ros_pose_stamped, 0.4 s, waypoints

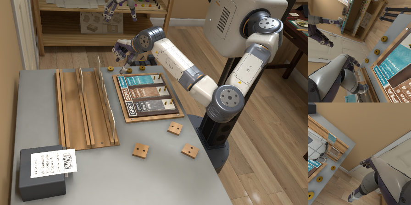R 520 -115 192, 0 0 -100, 100 0 0, 96, tips 15 -12 123, 21 106 124, 4 106 125, -13 107 122, -28 104 102. L 553 64 87, 43 -1 -90, 2 100 -1, 42, tips 15 -8 125, 15 -86 126, 6 -43 74, -10 -40 66, -21 -39 60. Camera 799 936 731, -33 -67 -67, -94 29 17
right_pose: {position: {x: 0.5196, y: -0.1147, z: 0.1920}, orientation: {x: -0.707, y: -0.707, z: 0.000, w: 0.000}}
right_gripper: {position: 0.0960}
right_thumb: {thumb_x: 0.0149, thumb_y: -0.0120, thumb_z: 0.1231}
right_index: {index_x: 0.0211, index_y: 0.1056, index_z: 0.1242}
right_middle: {middle_x: 0.0039, middle_y: 0.1063, middle_z: 0.1253}
right_ring: {ring_x: -0.0125, ring_y: 0.1067, ring_z: 0.1216}
right_little: {little_x: -0.0281, little_y: 0.1044, little_z: 0.1022}
left_pose: {position: {x: 0.5525, y: 0.0637, z: 0.0875}, orientation: {x: 0.008, y: 0.976, z: -0.005, w: 0.218}}
left_gripper: {position: 0.0422}
left_thumb: {thumb_x: 0.0153, thumb_y: -0.0076, thumb_z: 0.1246}
left_index: {index_x: 0.0152, index_y: -0.0863, index_z: 0.1259}
left_middle: {middle_x: 0.0063, middle_y: -0.0434, middle_z: 0.0739}
left_ring: {ring_x: -0.0102, ring_y: -0.0402, ring_z: 0.0660}
left_little: {little_x: -0.0211, little_y: -0.0388, little_z: 0.0597}

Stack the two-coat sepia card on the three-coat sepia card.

right_pose: {position: {x: 0.5198, y: -0.1146, z: 0.1920}, orientation: {x: -0.707, y: -0.707, z: 0.000, w: 0.000}}
left_pose: {position: {x: 0.5988, y: 0.0302, z: 0.0808}, orientation: {x: 0.008, y: 0.906, z: -0.006, w: 0.423}}
left_gripper: {position: 0.0425}
left_thumb: {thumb_x: 0.0153, thumb_y: -0.0081, thumb_z: 0.1246}
left_middle: {middle_x: 0.0063, middle_y: -0.0434, middle_z: 0.0734}
left_ring: {ring_x: -0.0102, ring_y: -0.0405, ring_z: 0.0653}
left_little: {little_x: -0.0216, little_y: -0.0387, little_z: 0.0598}
